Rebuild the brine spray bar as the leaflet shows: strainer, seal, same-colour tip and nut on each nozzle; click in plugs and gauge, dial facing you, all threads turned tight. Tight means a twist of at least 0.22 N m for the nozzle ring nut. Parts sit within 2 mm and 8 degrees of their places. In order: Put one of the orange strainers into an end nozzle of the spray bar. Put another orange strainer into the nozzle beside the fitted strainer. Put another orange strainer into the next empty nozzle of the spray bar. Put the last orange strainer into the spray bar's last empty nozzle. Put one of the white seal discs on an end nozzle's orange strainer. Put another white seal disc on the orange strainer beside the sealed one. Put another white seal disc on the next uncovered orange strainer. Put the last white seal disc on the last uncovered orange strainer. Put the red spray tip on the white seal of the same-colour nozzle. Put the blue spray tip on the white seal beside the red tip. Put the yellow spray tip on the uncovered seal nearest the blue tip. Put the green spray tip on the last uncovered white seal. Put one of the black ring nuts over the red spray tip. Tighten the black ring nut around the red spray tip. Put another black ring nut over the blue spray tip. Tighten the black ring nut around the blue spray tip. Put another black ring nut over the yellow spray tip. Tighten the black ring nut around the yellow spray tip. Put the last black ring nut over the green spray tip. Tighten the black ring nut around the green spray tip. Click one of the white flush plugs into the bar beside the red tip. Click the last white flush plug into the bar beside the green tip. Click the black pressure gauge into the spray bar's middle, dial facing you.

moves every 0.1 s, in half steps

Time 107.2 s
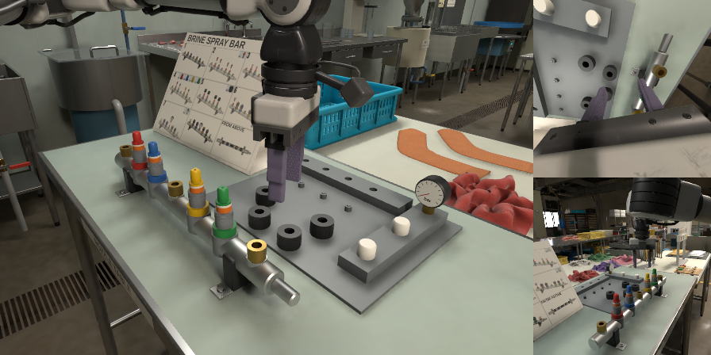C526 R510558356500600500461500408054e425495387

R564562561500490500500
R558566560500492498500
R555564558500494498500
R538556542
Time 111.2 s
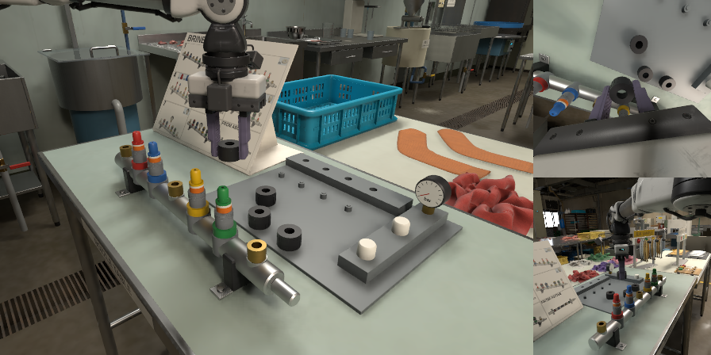C526 R485557387501600500599500484037e395491378

R435468528500410502500
R433470527500410502500
R429472529500410502500e446476458
R425474531500410500500
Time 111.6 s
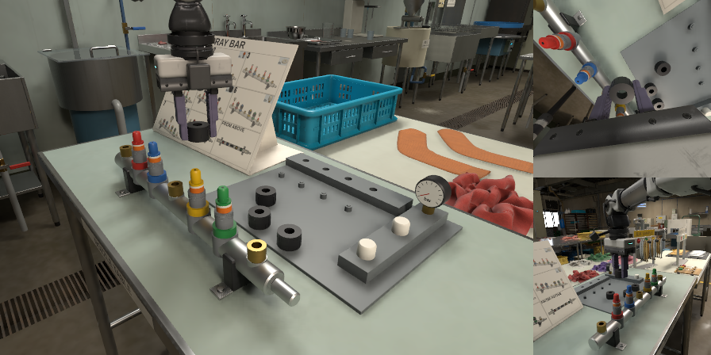C526 R471551393500600500589500545037e384484370

R420480532500410500500
R414486536500410502500
R410496535500416502500
R412502535500424500500
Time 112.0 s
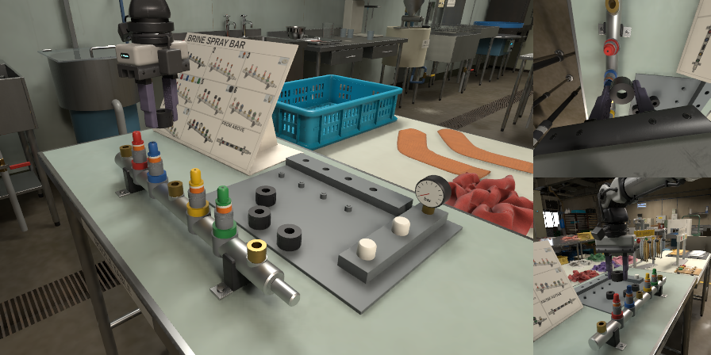C526 R454548400500600500546500589037e373480360

R433512527500450500500
R460520516500474500500
R485516507
hold
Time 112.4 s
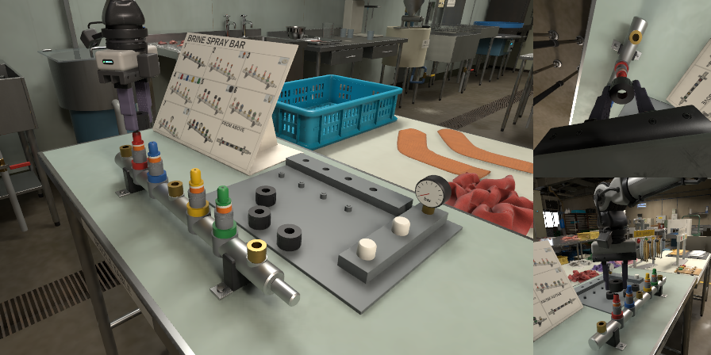C526 R445551404501600500523500597037e369480355

hold
hold
hold
R492510503
R485522505
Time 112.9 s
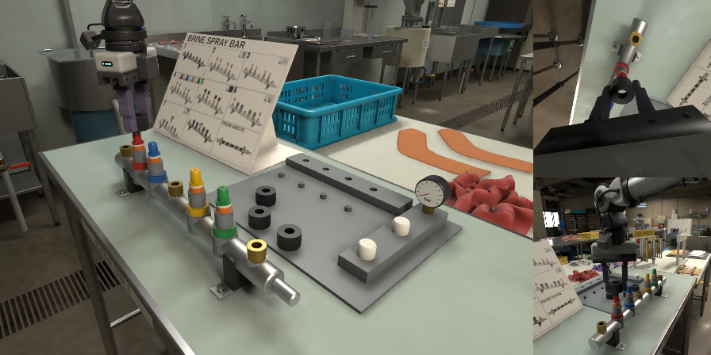C526 R443552404500600500524500597037e368480355

R485530505
R494532501
R500528500
R502524500
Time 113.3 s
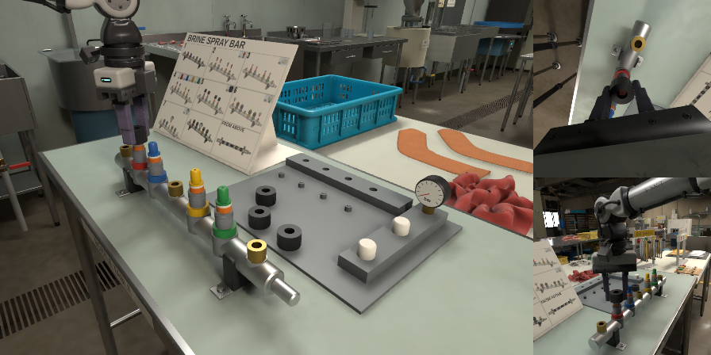C526 R442558404500600500524500597037e367483355

R500518500
R500516500
R500514500
R500512500e500512504
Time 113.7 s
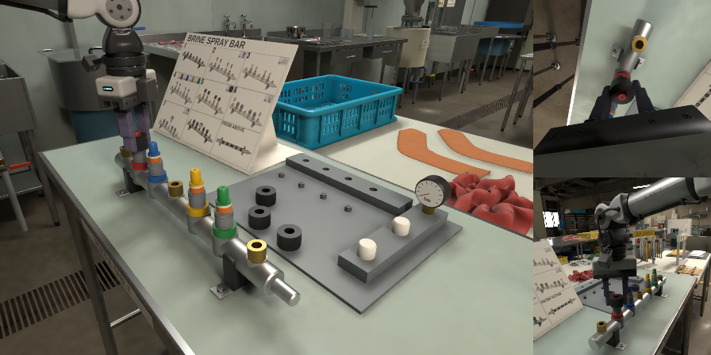C526 R442561404500600500524500597037e367485356

hold
R500502502
hold
hold
R500502500500548500500
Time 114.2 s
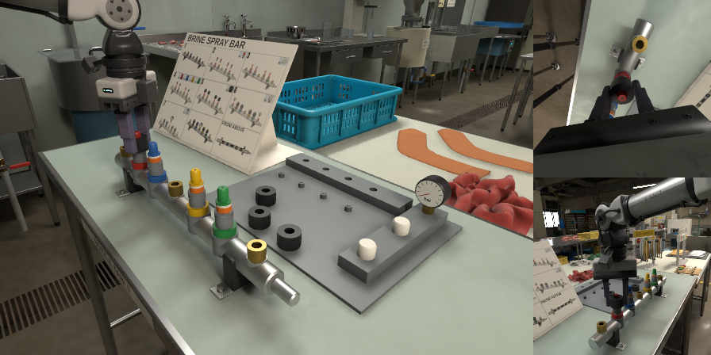C526 R442561404500600500524500597037e367486356

R500502500500598500500
R500502500500626500500
R500502500500630500500
R500502500498630498500
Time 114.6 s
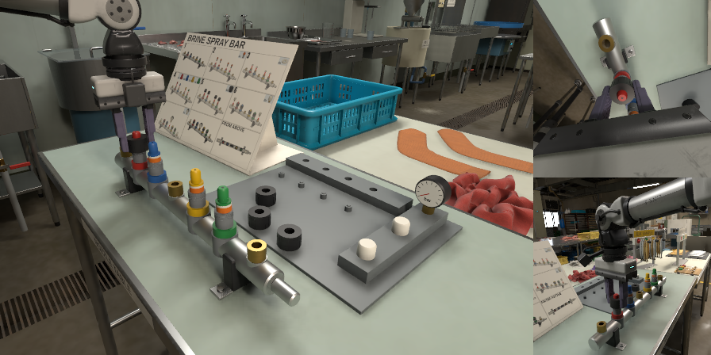C526 R442561404500600500584500554037e366489357

R500502500498630498500
R500502500498628498500
R500502500500628498500e498528504
R500502500498630498500
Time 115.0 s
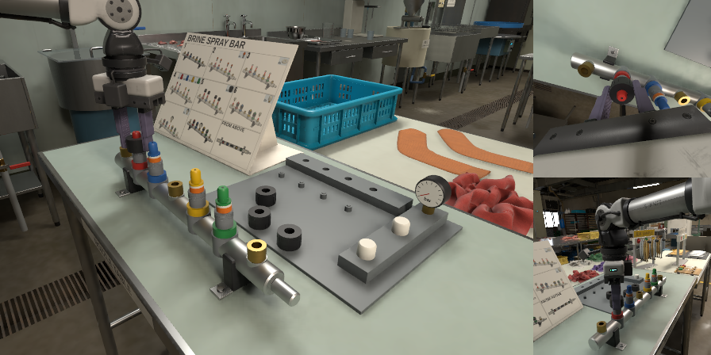C526 R442561404499600500591501458037e365494357

R500502500498630498500
R500502500498628498500
R500502500498628498500
R500502500498628498500
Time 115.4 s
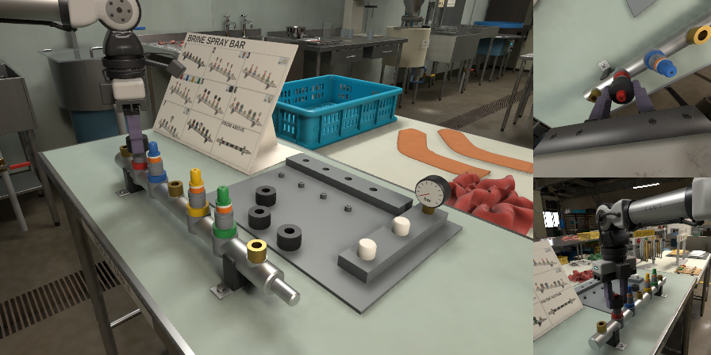C526 R442561404499600501524501403037e365497357

R500502500496630498500
R500502500496630498500
R500502500496628500500
R500502500498628500500
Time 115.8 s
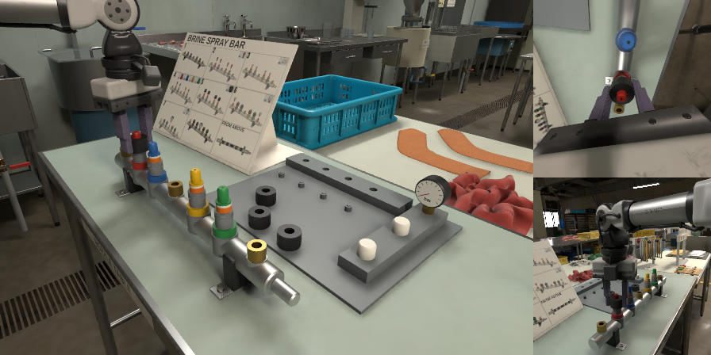C526 R442562405500600501439501420037e364500357

R500502500498628500500e502520504
R500502500498628502500
R500502500498628500500
R500502500498630500500
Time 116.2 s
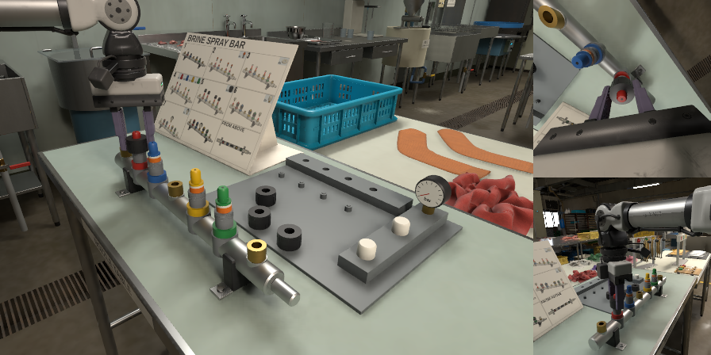C526 R442562405500600500400500497037e364503357

R500502500500622500500
R500502500500580500500
hold
hold
